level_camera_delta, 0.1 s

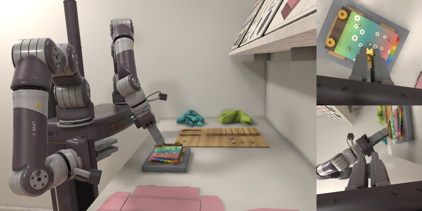R -141 209 658, 59 -2 81, 1 100 1, 12. L -12 268 867, 42 91 3, 6 0 -100, 13. Base. Camera 356, -1 16 99, 100 6 0

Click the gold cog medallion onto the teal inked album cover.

R500500500 L500504498500502500487 B500500500
